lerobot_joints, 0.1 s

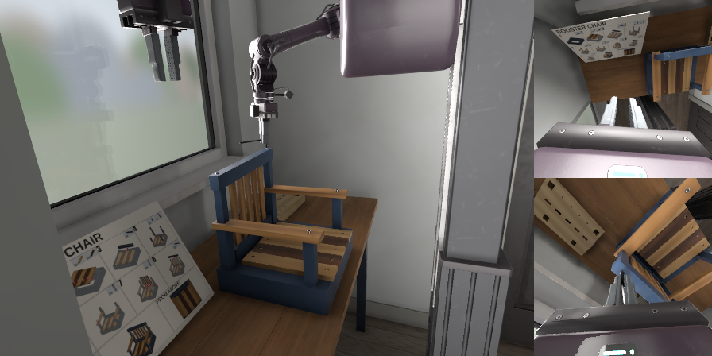R joints 93 57 -108 108 -71 -4 91, 453 -247 371, 5 5 -100, -76 65 0, 5. L joints 140 53 -122 122 -84 28 -42, 402 239 576, 0 0 -100, -24 -97 0, 20. Torso joints 947. Base. Camera 12 694 546, 41 -87 -29, -91 -41 -7
{"right_j1.pos": 92.7, "right_j2.pos": 56.9, "right_j3.pos": -107.6, "right_j4.pos": 107.8, "right_j5.pos": -70.8, "right_j6.pos": -3.7, "right_j7.pos": 90.9, "right_grip.pos": 4, "left_j1.pos": 139.9, "left_j2.pos": 53.4, "left_j3.pos": -122.4, "left_j4.pos": 121.7, "left_j5.pos": -83.8, "left_j6.pos": 28.5, "left_j7.pos": -42.4, "left_grip.pos": 19, "t1.pos": 947.5, "forward.pos": 0.0, "left.pos": 0.0, "turn_left.pos": 0.0}

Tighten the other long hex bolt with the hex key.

{"right_j1.pos": 91.7, "right_j2.pos": 57.0, "right_j3.pos": -106.4, "right_j4.pos": 107.9, "right_j5.pos": -71.4, "right_j6.pos": -4.8, "right_j7.pos": 99.9, "right_grip.pos": 4, "left_j1.pos": 139.9, "left_j2.pos": 53.4, "left_j3.pos": -122.3, "left_j4.pos": 121.7, "left_j5.pos": -83.8, "left_j6.pos": 28.5, "left_j7.pos": -42.4, "left_grip.pos": 19, "t1.pos": 947.4, "forward.pos": 0.0, "left.pos": 0.0, "turn_left.pos": 0.0}
